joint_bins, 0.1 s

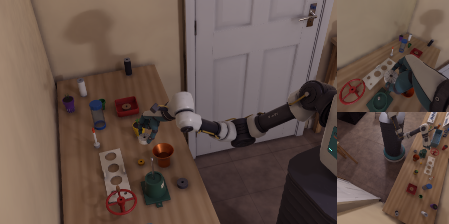R joints 31 31 102 0 -98 79, 538 -470 1092, 45 10 -89, 22 -98 0, 25, tips 15 19 124, 15 73 125, 6 46 63, -10 43 56, -22 41 51. Torso joints 391. Base. Camera 850 554 2097, -29 -71 -64, -91 41 -5

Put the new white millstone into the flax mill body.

126 119 132 121 128 124 28 128 128 128 128 128 128 128 128 128 128 128 128 128 128 128 128 128 128 128
